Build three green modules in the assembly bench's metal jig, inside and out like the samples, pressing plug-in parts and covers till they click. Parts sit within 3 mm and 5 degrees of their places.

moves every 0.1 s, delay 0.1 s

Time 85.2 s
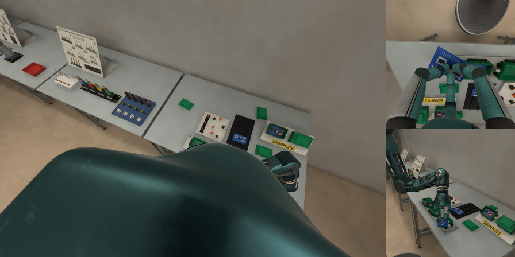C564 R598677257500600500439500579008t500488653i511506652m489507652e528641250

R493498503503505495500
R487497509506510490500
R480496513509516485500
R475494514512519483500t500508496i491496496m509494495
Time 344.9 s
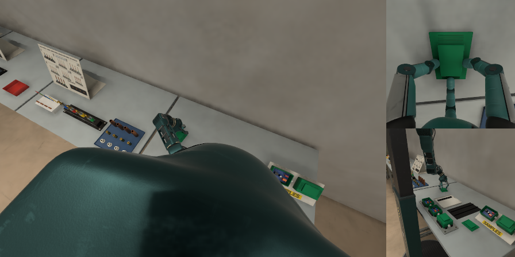C564 R472707341496600503409498459048t500465652i531518652m477513650e489636275

hold
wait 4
R499500500
R499497500
R500492500
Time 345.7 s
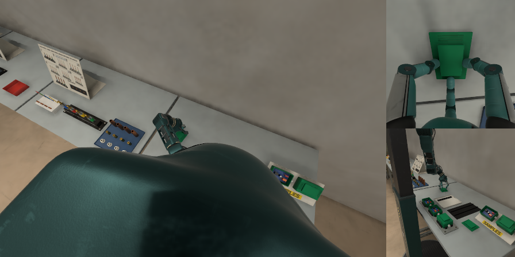C564 R471707341496600503409497459047t500466652i531518652m478513650e489636275

R500487500
R501487500t500504499i495497498m499501500
R501490499i495498499m498501501
R500494499t500503500i496498499
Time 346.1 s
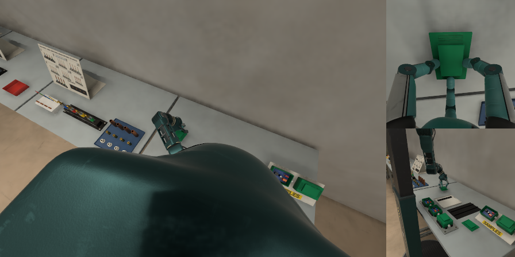C564 R472703341496600503409497459047t500466652i531518652m478513650e490636274

R500498500t500504499i494497498
Rm501500500
Rt500504499i495498499m499500500
Rt500502499i497499499m498501500
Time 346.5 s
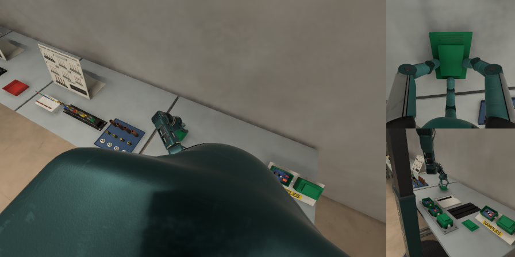C564 R472702340496600503409497459048t500466653i531518652m477513651e490636274

R504499499i498499499
R509499497500502500500
R521499494499504499500t500505499i493497499m502499500
R532499491499506499500t500506499i492497499m503498499
R541499488499507499500i492496498
